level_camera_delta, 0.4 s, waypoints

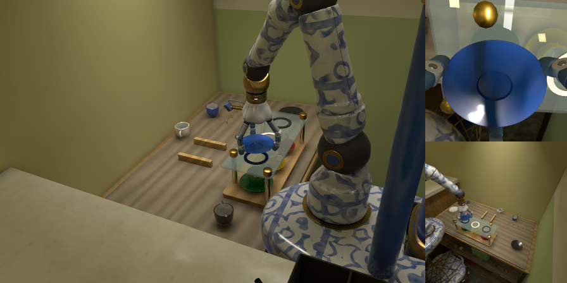R 92 641 996, 0 100 0, 81 0 59, 101, tips 0 -61 146, 49 28 146, -49 28 146. Base. Camera 839, -4 53 85, 100 7 0

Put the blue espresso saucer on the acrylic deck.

R500504499500500500485t500503500i496498500m504498500
